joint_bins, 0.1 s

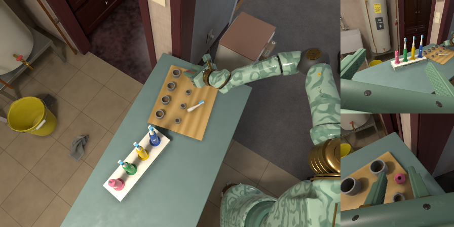R joints 95 92 -113 102 32 -52 -74, 486 -639 910, 64 -52 -57, -63 -78 1, 39. L joints 15 62 24 136 -89 54 -42, 427 233 1208, 60 -79 -7, -78 -57 -28, 110. Torso joints 290. Base. Camera 487 -94 1781, 7 -35 -93, -99 -11 -3

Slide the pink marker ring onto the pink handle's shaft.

126 125 126 125 122 132 135 92 128 128 128 128 128 128 128 255 128 128 128 128
